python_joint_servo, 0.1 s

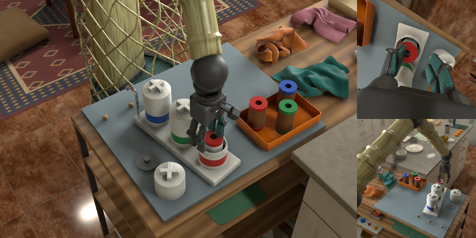R joints 114 20 -20 74 16 -41 -29, 792 -613 957, -1 0 -100, -16 -99 0, 60. Torso joints 817. Camera 1243 -1318 1940, -41 53 -74, 81 59 -2
arm.servo_j([1.997, 0.348, -0.350, 1.298, 0.276, -0.707, -0.507])
arm.gripper.move(0.060)
torso.move(0.817)

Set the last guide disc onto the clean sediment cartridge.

arm.servo_j([1.998, 0.406, -0.368, 1.285, 0.265, -0.708, -0.556])
arm.gripper.move(0.058)
